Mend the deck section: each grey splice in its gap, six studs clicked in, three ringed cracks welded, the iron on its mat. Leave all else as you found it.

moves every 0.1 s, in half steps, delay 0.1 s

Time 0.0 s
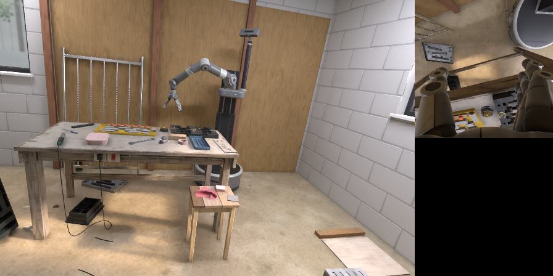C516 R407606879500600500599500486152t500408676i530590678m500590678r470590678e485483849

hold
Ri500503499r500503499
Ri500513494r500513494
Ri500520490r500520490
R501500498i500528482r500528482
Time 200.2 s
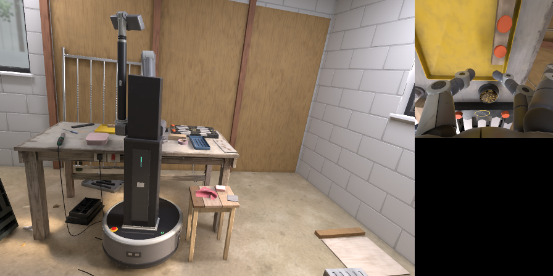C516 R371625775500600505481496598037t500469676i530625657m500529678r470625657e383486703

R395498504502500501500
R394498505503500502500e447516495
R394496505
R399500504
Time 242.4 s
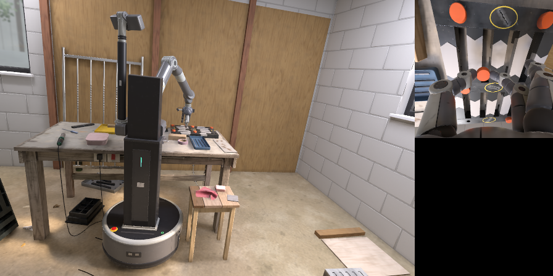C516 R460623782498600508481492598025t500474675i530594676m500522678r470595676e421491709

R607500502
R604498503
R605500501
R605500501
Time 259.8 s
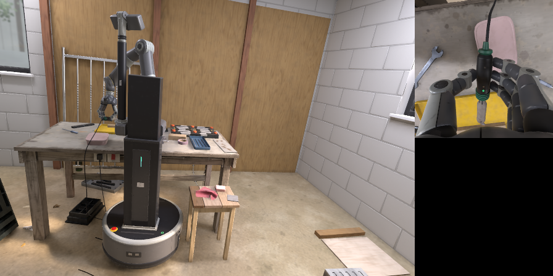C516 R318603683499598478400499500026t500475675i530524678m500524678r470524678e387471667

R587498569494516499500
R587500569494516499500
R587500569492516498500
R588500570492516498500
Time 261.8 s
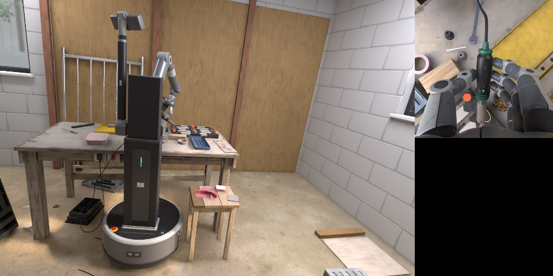C516 R408603753472586458417500555026t500475675i530524678m500524678r470524678e412485704

hold
hold
hold
hold
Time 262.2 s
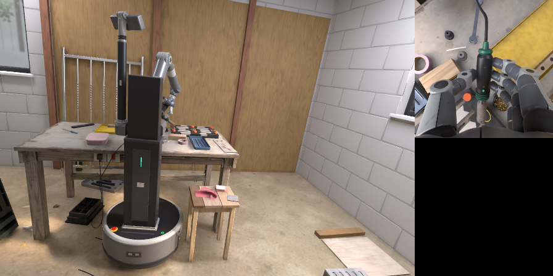C516 R408603753472586458417500555026t500475675i530524678m500524678r470524678e412485704

hold
hold
hold
hold
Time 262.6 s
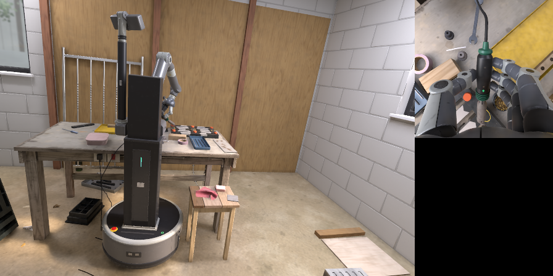C516 R407603753472586458417500555026t500475675i530524678m500524678r470524678e412485704

hold
hold
hold
hold
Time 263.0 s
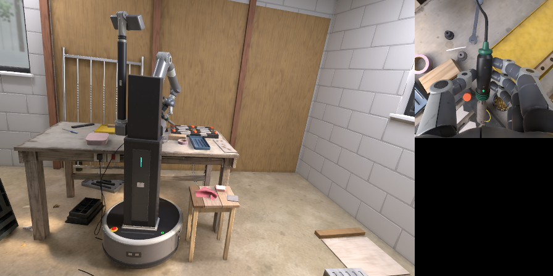C516 R407603753472586458417500555026t500475675i530524678m500524678r470524678e412485704

hold
hold
hold
hold
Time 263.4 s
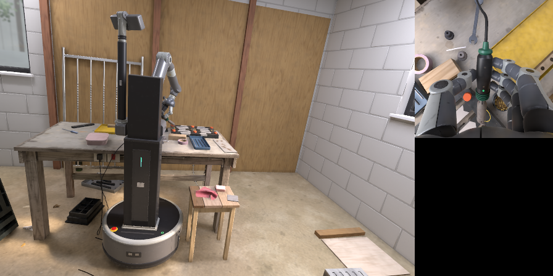C516 R407603753472586458417500555026t500475675i530524678m500524678r470524678e412485704

Rt500524491i500484495r500484495
hold
hold
R501518503
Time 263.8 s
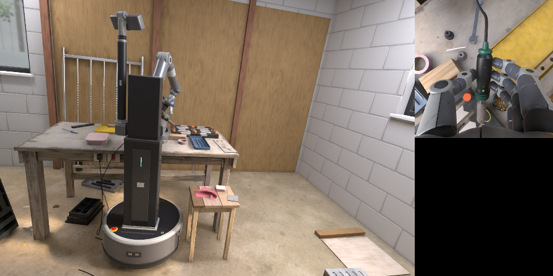C516 R407603753472586458417500555026t500474675i530523678m500523678r470523678e412485704

R500536504
R499536502
R498524496
R499512495
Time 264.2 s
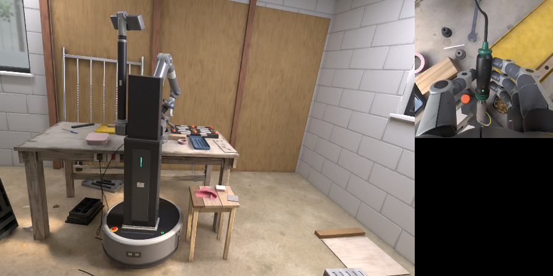C516 R407609754472586458417500555026t500474675i530523678m500523678r470523678e412487708

hold
hold
hold
hold
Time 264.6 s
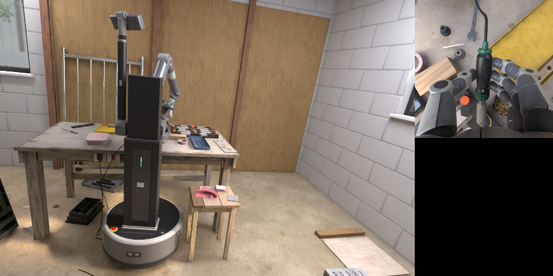C516 R407611753472587459417500555026t500474675i530523678m500523678r470523678e412487708

R499498497
hold
R498500499
R498500499
hold
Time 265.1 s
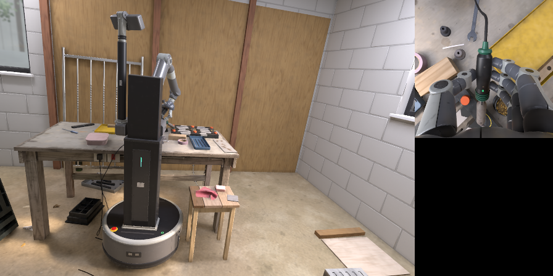C516 R407611753472587459417500555026t500474675i530523678m500523678r470523678e412487707

R499498497
hold
R498500499
R498500499
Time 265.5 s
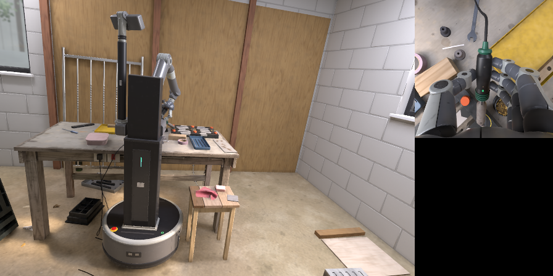C516 R407611753472587459417500555026t500474675i530523678m500523678r470523678e412487707

R499500497
R499500497
hold
R498498499
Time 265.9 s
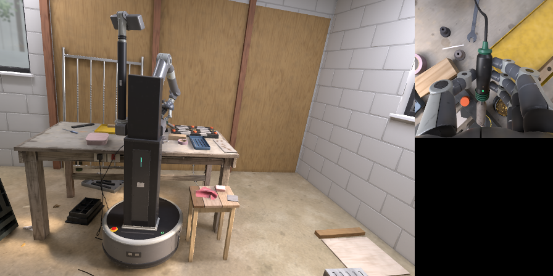C516 R407611752472587459417500555026t500474675i530523678m500523678r470523678e412487707

hold
R499500497
R499500497
hold
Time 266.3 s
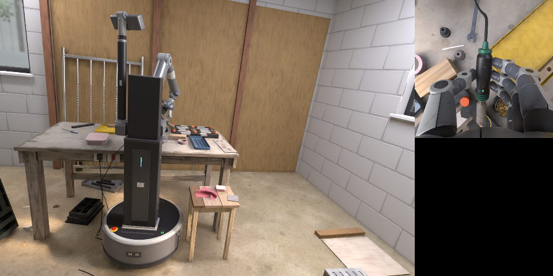C516 R406611752472587458417500555026t500474675i530523678m500523678r470523678e412487707

R498500499
R498500499
R499500497
R499500497
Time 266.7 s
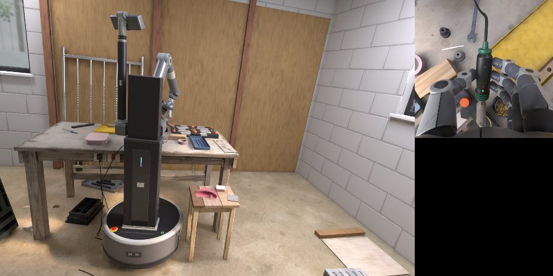C516 R406611752472587458417500555026t500474675i530523678m500523678r470523678e412487707

hold
R498500499
hold
R498498499
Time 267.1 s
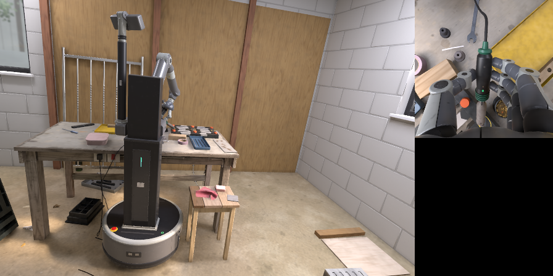C516 R406611751472587459417500555026t500474675i530523678m500523678r470523678e411487706

R498498499497500501500
R499500497
hold
Ri500484493m500488496
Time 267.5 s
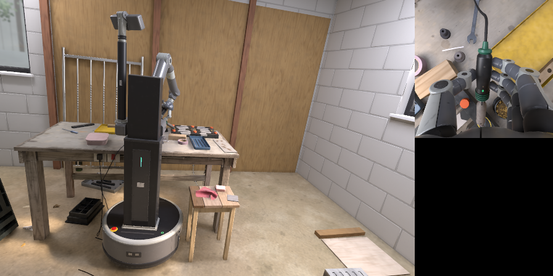C516 R406611751472586458417500555026t500474675i530523678m500523678r470523678e411487707

R498498499
hold
R499500497
R499500497
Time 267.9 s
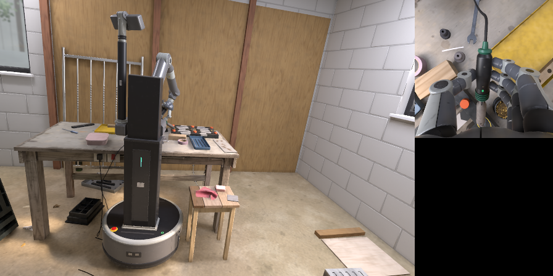C516 R405611751472586458417500555026t500474675i530523678m500523677r470523677e411486706

hold
R498500499
hold
R499500497
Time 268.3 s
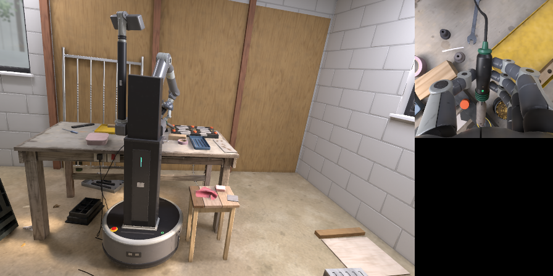C516 R405611750472586458417500555026t500474675i530523678m500523677r470523677e411486706

hold
hold
R498498499
hold
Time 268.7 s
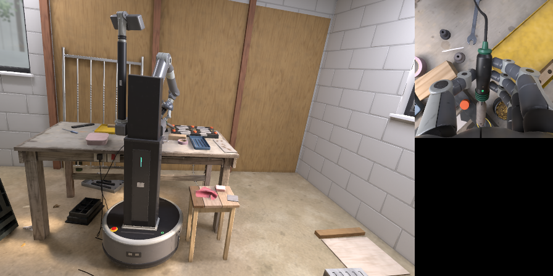C516 R405611750472586458417500555026t500474675i530523678m500523677r470523677e411486706

R499500497
R499500497
hold
R498500499
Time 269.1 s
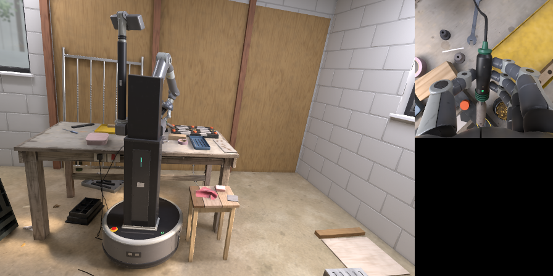C516 R405611750472586458417500555026t500474675i530523678m500523677r470523677e411486706

R498500499
R499500497
hold
R499500497
